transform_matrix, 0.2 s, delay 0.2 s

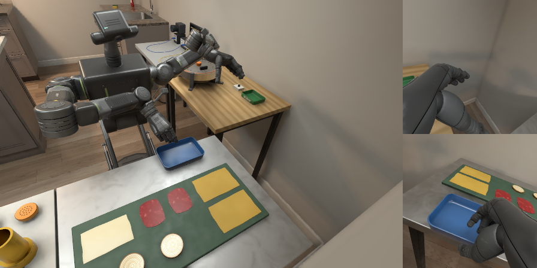R 397 133 53, 16 38 -91, 98 1 17, 20, tips 15 22 125, 15 71 126, 6 44 75, -10 40 66, -21 39 59. L 373 413 280, 74 -7 -67, -19 -98 -11, 96, tips 15 12 123, 21 -106 124, 4 -106 125, -13 -107 122, -28 -104 102. Base. Camera 1002 -112 643, -64 41 -65, 49 87 6
right matrix: -0.077 0.985 0.156 0.397 0.926 0.013 0.378 0.133 0.370 0.174 -0.913 0.053; gripper: 0.020; thumb: 0.015 0.022 0.125; index: 0.015 0.071 0.126; middle: 0.006 0.044 0.075; ring: -0.010 0.040 0.066; little: -0.021 0.039 0.059
left matrix: 0.645 -0.190 0.740 0.373 -0.210 -0.975 -0.067 0.413 0.734 -0.112 -0.670 0.280; gripper: 0.096; thumb: 0.015 0.012 0.123; index: 0.021 -0.106 0.124; middle: 0.004 -0.106 0.125; ring: -0.013 -0.107 0.122; little: -0.028 -0.104 0.102
base: 0.000 0.000 0.000

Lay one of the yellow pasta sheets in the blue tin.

right matrix: -0.047 0.994 0.103 0.460 0.926 0.004 0.378 0.148 0.375 0.113 -0.920 0.073
left matrix: 0.645 -0.190 0.740 0.373 -0.211 -0.975 -0.067 0.413 0.734 -0.113 -0.669 0.280
